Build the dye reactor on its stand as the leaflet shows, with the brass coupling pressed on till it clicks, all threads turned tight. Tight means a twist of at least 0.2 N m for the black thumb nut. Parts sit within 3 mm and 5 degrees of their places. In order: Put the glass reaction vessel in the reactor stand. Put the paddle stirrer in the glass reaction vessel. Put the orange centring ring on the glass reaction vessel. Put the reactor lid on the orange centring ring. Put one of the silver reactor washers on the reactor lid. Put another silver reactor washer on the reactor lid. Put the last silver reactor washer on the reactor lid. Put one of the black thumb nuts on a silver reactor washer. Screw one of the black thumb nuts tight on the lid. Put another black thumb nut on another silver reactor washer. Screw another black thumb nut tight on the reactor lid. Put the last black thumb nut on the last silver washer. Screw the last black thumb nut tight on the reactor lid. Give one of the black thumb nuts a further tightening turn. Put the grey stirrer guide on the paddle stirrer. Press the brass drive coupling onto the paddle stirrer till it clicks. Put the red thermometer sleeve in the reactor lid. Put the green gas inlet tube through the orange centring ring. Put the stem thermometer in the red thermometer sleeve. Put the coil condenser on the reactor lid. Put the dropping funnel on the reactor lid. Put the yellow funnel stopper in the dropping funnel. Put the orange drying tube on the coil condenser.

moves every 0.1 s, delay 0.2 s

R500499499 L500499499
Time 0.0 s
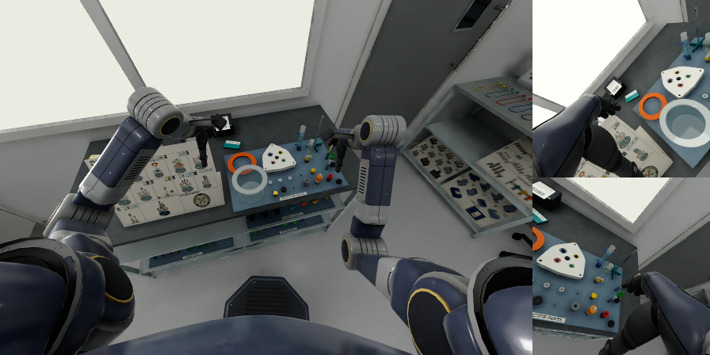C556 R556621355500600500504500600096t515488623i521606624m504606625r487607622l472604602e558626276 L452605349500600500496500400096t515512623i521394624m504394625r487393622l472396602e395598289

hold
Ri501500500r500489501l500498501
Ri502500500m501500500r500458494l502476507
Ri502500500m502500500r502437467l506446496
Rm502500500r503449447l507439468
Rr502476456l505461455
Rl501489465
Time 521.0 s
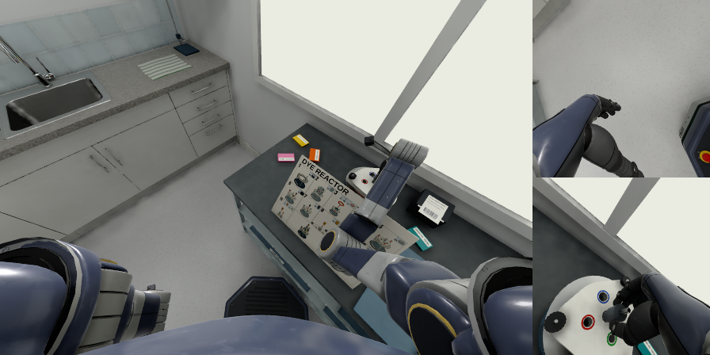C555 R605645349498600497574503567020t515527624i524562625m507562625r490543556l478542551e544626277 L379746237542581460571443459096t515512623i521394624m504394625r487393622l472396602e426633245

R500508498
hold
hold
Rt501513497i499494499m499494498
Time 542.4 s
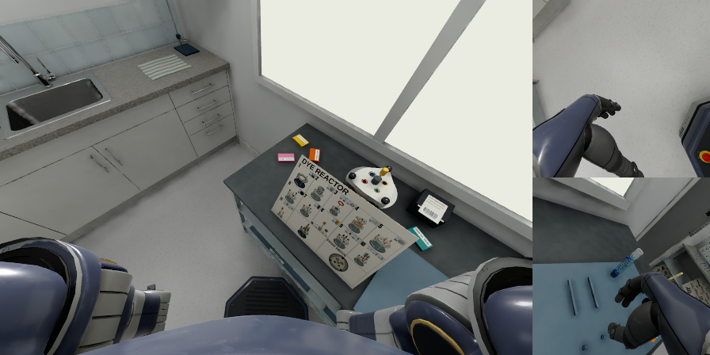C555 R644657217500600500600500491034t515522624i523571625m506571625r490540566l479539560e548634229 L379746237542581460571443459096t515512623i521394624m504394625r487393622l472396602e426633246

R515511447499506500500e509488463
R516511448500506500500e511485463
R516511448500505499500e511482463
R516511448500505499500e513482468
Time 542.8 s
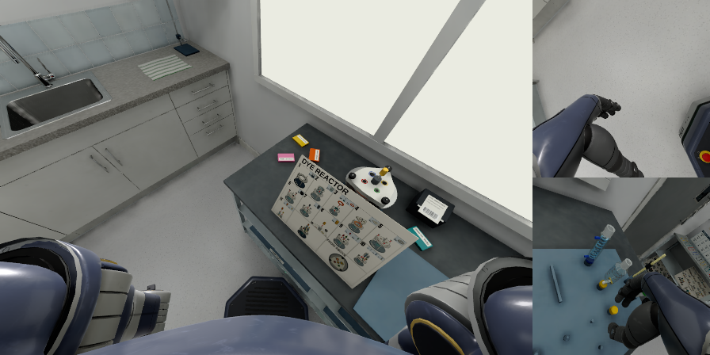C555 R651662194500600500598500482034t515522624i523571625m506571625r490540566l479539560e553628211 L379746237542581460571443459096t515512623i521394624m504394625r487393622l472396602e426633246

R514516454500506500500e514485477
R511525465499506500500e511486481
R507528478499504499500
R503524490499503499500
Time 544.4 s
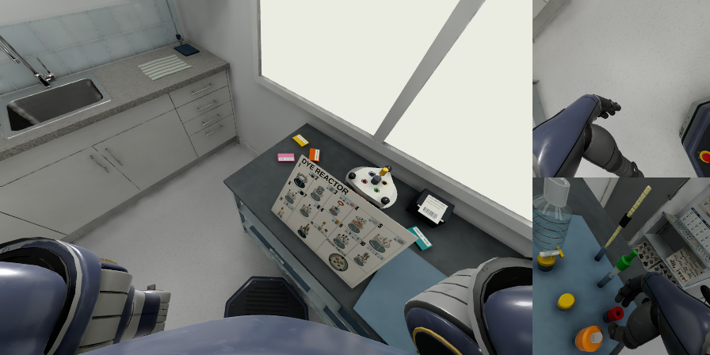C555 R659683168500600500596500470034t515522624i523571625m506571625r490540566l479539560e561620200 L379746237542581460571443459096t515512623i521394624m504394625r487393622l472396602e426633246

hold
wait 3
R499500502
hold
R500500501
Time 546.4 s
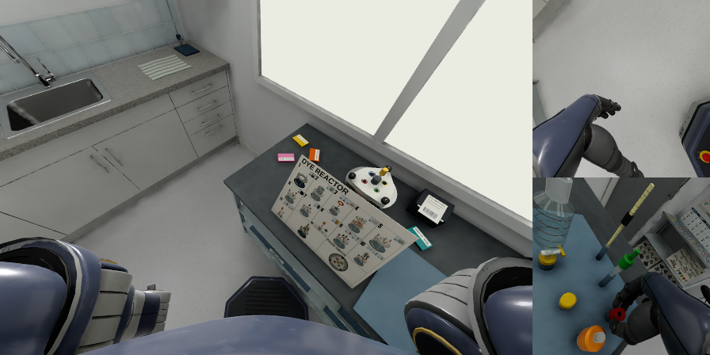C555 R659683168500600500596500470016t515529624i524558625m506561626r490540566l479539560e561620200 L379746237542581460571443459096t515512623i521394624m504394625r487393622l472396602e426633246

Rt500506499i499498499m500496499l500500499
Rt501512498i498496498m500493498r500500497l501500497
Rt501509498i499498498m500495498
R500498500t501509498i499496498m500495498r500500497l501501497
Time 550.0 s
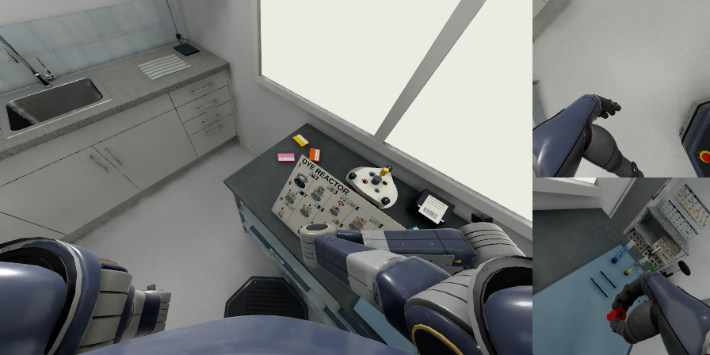C555 R621639264498600498584501446012t515531624i524556625m506560626r490543556l478542551e529620283 L379746237542581460571443459096t515512623i521394624m504394625r487393622l472396602e427633246

R492492553500505501500
R490493553501507501500
R489494553501507501500
R487495552500509500500
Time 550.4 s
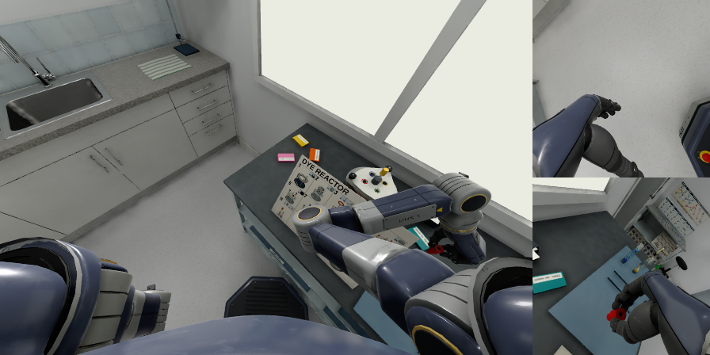C555 R617635288497600498580502439012t515531624i524556625m506560626r490543556l478542551e526612291 L379746237542581460571443459096t515512623i521394624m504394625r487393622l472396602e427633245

R485496552500510500500
R483498552501511501500e500476520
R482499551501513501500e503474521
R481500551500514501500e508475520
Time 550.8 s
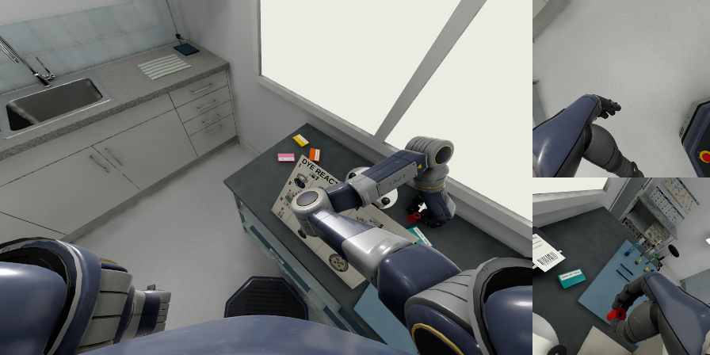C555 R611634311496600499570502428012t515531624i524556625m506560626r490543556l478542551e525603298 L379746237542581460571443459096t515512623i521394624m504394625r487393622l472396602e427633245

R481501550500514501500e512474520
R480501550501514501500t499516495m500490495
R480502550501515501500
R483509544501513500500
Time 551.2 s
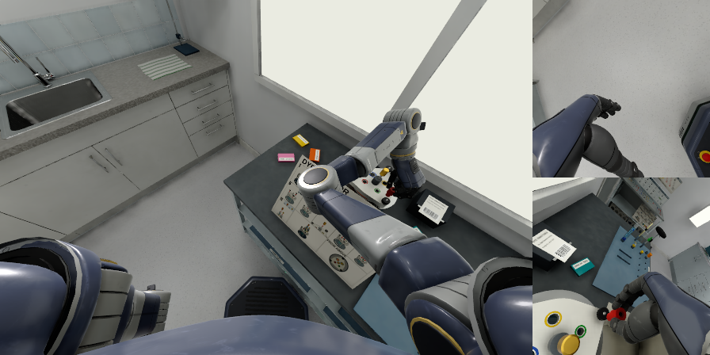C556 R602634334495600499553502415012t514531624i524556625m506560626r490543556l478542551e530592307 L379746236542581460571443459096t515512623i521394624m504394625r487393622l472396602e427633245

R486518535501510500500
R491521521501506501500
R496519508
R499513501
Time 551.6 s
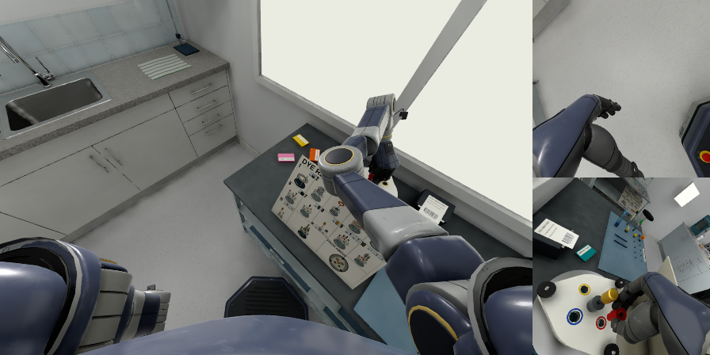C556 R596640350496600499539501408012t514531624i524556625m506560626r490543556l478542551e541585312 L379746236542581460571443459096t515512623i521394624m504394625r487393622l472396602e426633245

R500505498501500501500
hold
R500500499
hold
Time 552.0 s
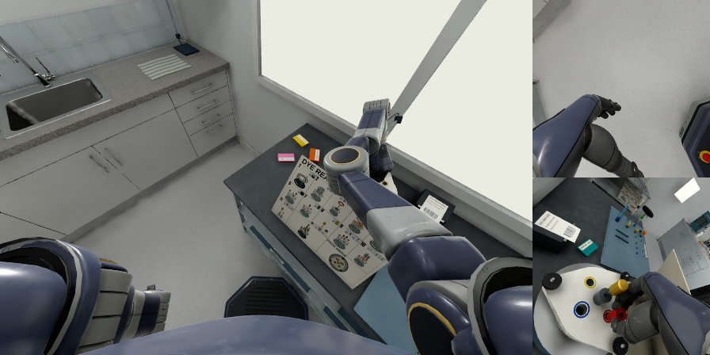C556 R595643350495600500538502408012t514531624i524556625m506560626r490543556l478542551e542586312 L379746236542581460571443459096t515512623i521394624m504394625r487393622l472396602e427633245

hold
R502500498501500501500
R502501497502500501500
R502503497t501516495i499495498m499489494
R501504498
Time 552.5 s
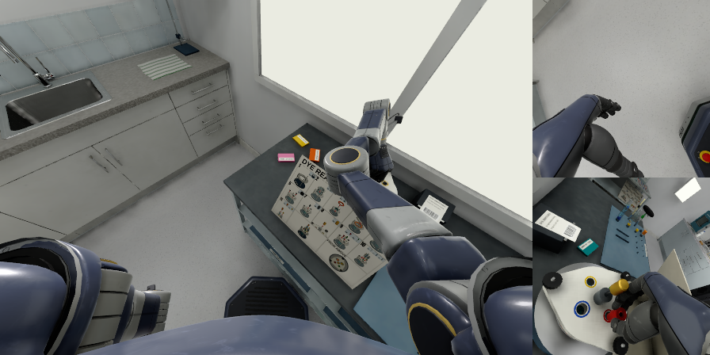C556 R596644350494600501538503408012t514531624i524556625m506560626r490543556l478542551e542586311 L379746236542581460571443459096t515512623i521394624m504394625r487393622l472396602e427633245

R501506499
R500508499
R500510499
R500509499
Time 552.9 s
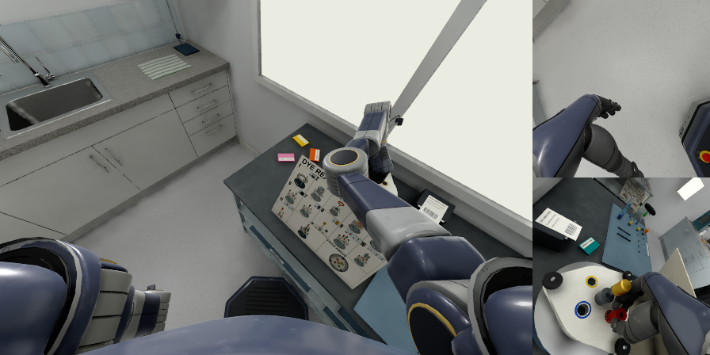C556 R596646350494600502538504408012t514531624i524556625m505560625r490543556l478542551e543587311 L379746236542581460571443459096t515512623i521394624m504394625r487393622l472396602e427633245

R500506499
hold
R501500499500500501500
hold
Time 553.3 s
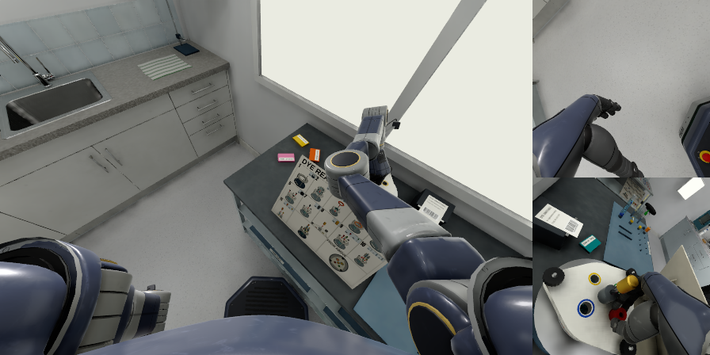C555 R596649350494600502538504408012t514531624i524555625m505560625r490543556l478542551e543588311 L379746236542581460571443459096t515512623i521394624m504394625r487393622l472396602e427633245

Rt501514496i499496499m500491496
Rt500506499i500498500m500496499
Rt500499500i500501500m500501500
Rt500498500i500502500m500502500
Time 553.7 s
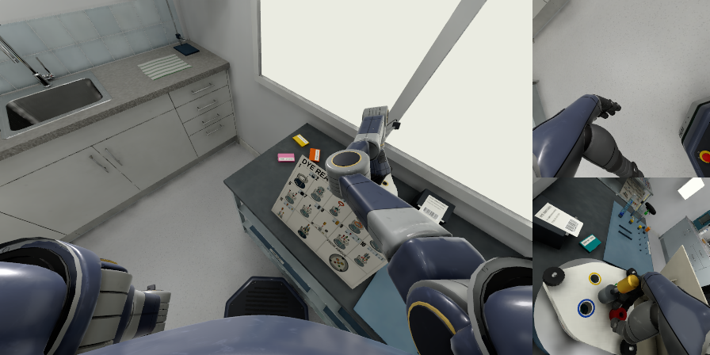C556 R596649350493600502538504408012t514531624i524556625m505560625r490543556l478542551e544588311 L379746236542581460571443459096t515512623i521394624m504394625r487393622l472396602e427633245

Rt500497500i500503500m500503500
Rt500496500i500504500m500504500
Rt500493500i500513500m500507500r500498504l500499503
Rt501496500i500513500m501506500
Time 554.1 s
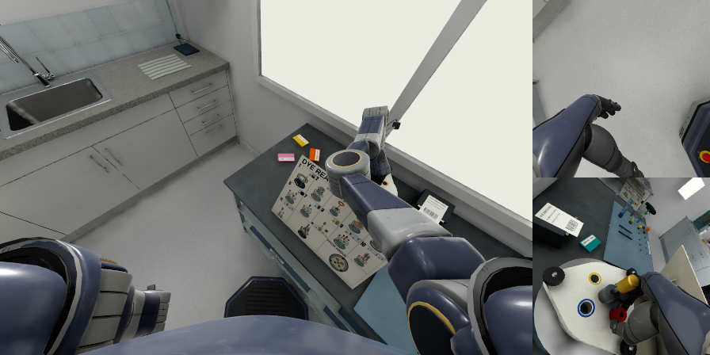C556 R596649350493600502538504408019t514527624i524559625m505564625r490543556l478542551e544588311 L379746236542581460571443459096t515512623i521394624m504394625r487393622l472396602e427633245

Ri500513499r500498507l501498506
Ri500503500r500500504l500499504
Ri500499500r500500504l500500503
Rr500500502l500500502
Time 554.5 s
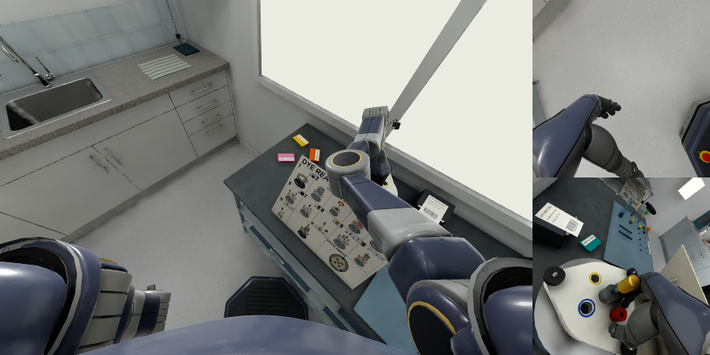C556 R596649350493600502538504408033t515523624i524572625m506570626r490541561l479540555e544588311 L379746236542581460571443459096t515512623i521394624m504394625r487393622l472396602e427633245

Rr500500502
R501492496r500500502e494496500
R503482491500498500500l501500501e487496500
R507480478500494500500r500499501
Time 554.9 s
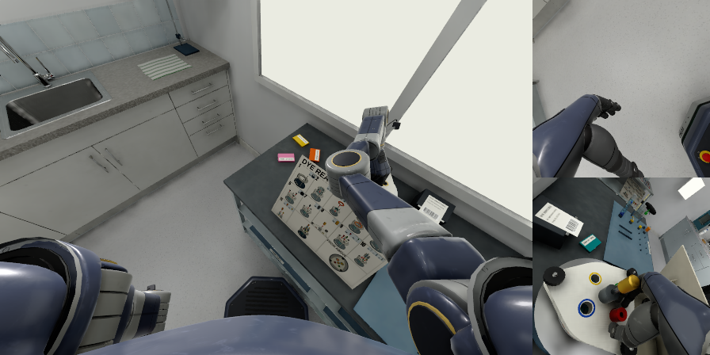C556 R596649350493600502538504408032t515523624i524570625m506570626r490541565l478540558e543588311 L379746236542581460571443459096t515512623i521394624m504394625r487393622l472396602e427633245

R513483462500490499500
R517485452500488499500l500499501
R518485449500487499500e477521483
R519486448500487499500e482519483
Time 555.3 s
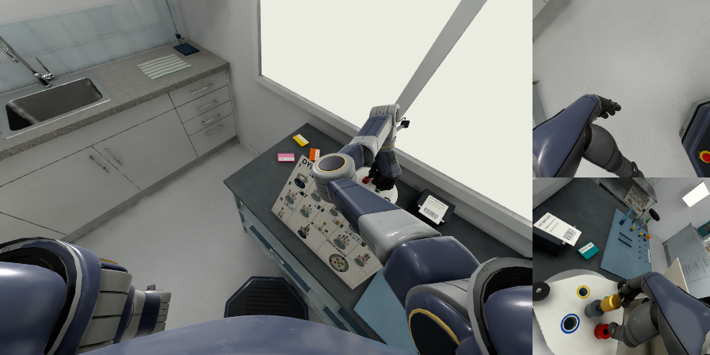C556 R600641338494600502548505413032t515523624i524570625m506570626r490540566l479540559e532594306 L379746236542581460571443459096t515512623i521394624m504394625r487393622l472396602e427633245

R519487448499487499500e488519483
R520487448499487499500e494517485
R521488448499488499500e499515488
R522489449499490500500
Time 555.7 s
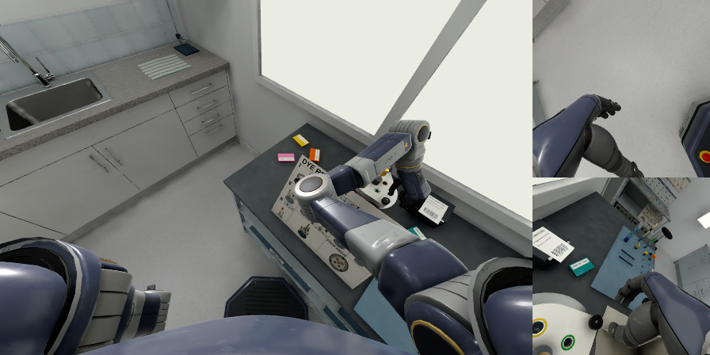C555 R608635316495600501565504424032t515523624i524570625m506570626r490540566l479539560e525602299 L379746236542581460571443459096t515512623i521394624m504394625r487393622l472396602e426633245

R524489449499492500500
R525489450500493499500
R526490450500495499500
R528491451499496499500e525501506
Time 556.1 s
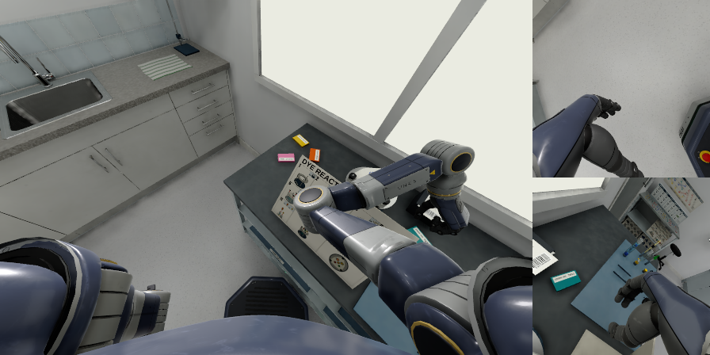C555 R619629291495600500576504435032t515523624i524570625m506570626r490540566l479539560e530607297 L379746237542581460571443459096t515512623i521394624m504394625r487393622l472396602e426633245

R529492452e531498509
R530493453
R531494453500501499500
R532494453
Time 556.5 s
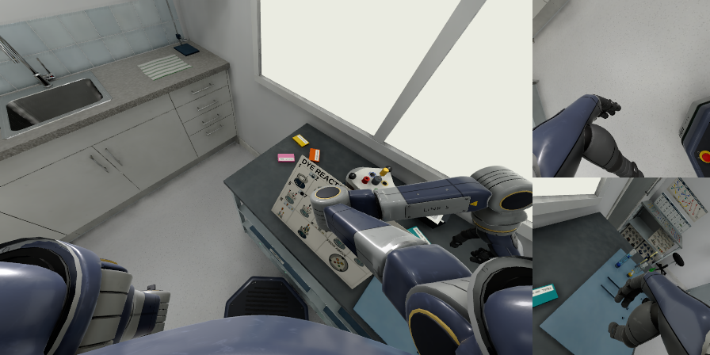C555 R630626273496600499578503438032t515523624i524570625m506570626r490540566l479539560e544606301 L379746237542581460571443459096t515512623i521394624m504394625r487393622l472396602e427633245

R532496453500502499500
R530498453
R528501452500501499500
R527503451500500498500e544494488
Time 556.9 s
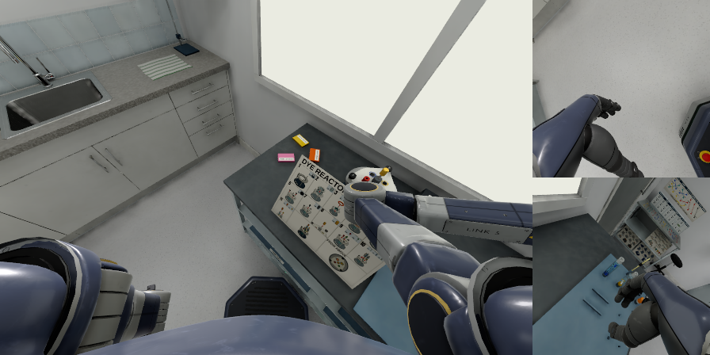C555 R645624250496600499577503436032t515523624i524570625m506570626r490540566l479539560e565604300 L379746237542581460571443459096t515512623i521394624m504394625r487393622l472396602e426633245

R526505450500499498500
R524508450500498499500
R522510450501497499500
R520512449501496499500
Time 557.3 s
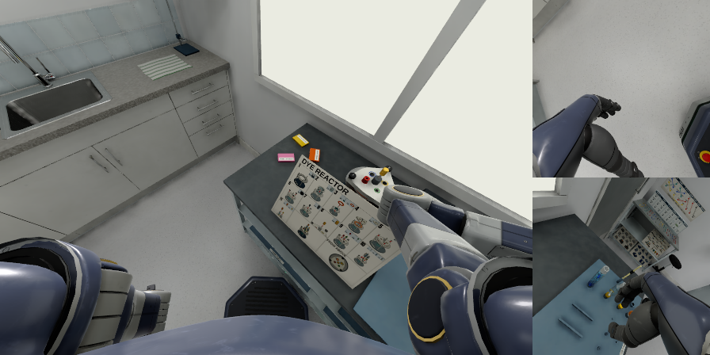C555 R655625231497600499577502437032t515523624i524570625m506570626r490540566l479539560e584602293 L379746237542581460571443459096t515512623i521394624m504394625r487393622l472396602e426633245

R519514449500495499500
R517516449500494498500e529499466
R516518450500494498500e526498464
R515519450500494499500e524499460
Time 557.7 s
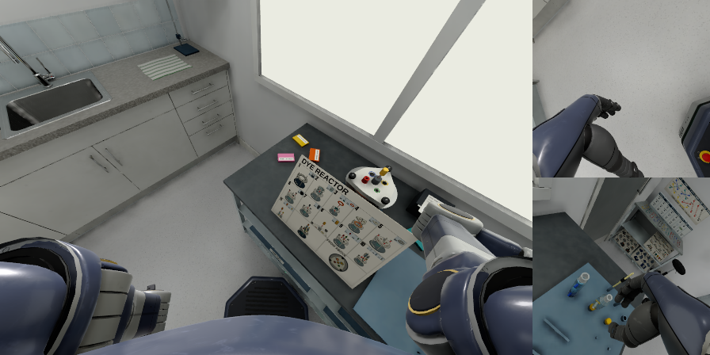C555 R664631208498600500581502442032t515523624i524570625m506570626r490540566l479539560e599601278 L379746237542581460571443459096t515512623i521394624m504394625r487393622l472396602e426633246

R515520451500494499500e521499458
R514526455500494499500e516501459
R513534460500495499500e509504461
R510540471500497499500e502507469
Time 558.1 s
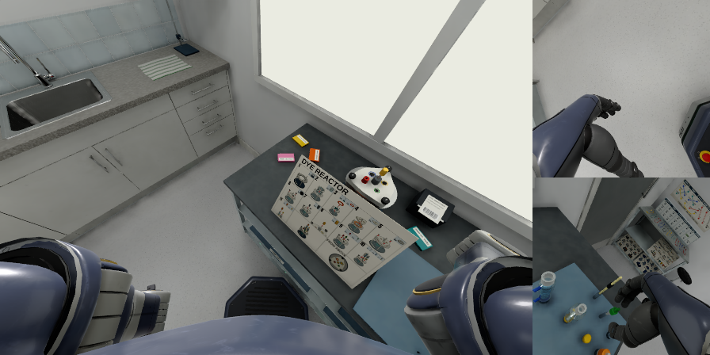C555 R670640186499600500586501449032t515523624i524570625m506570626r490540566l479539560e609601260 L378746237542581460571443459096t515512623i521394624m504394625r487393622l472396602e426633246

R506542483500498499500e497510479
R502535494e495510488
R501525500e495508495
R500514502
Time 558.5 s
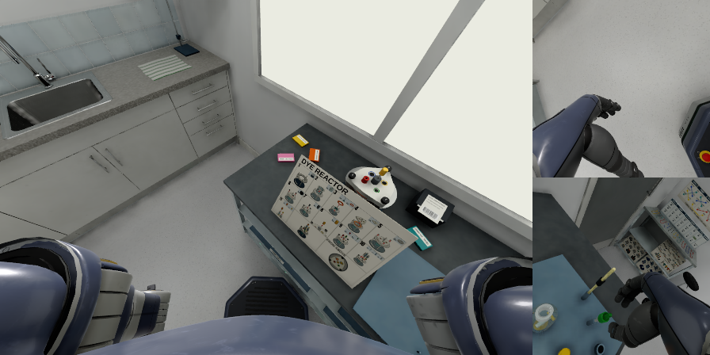C555 R674658175499600500588501453032t515523624i524570625m506570626r490540566l479539560e609604249 L378746237542581460571443459096t515512623i521394624m504394625r487393622l472396602e426633246

hold
hold
hold
R500506501
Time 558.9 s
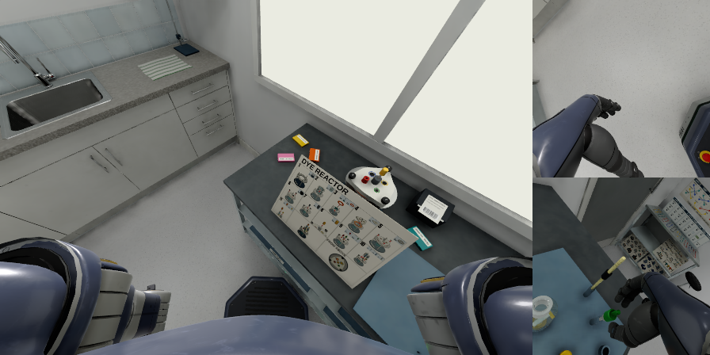C555 R674661175500600500588500453032t515523624i524570625m506570626r490540566l479539560e608605249 L378746237542581460571443459096t515512623i521394624m504394625r487393622l472396602e426633246

R500512500500499500500
R500513500
R500510500
R500505500
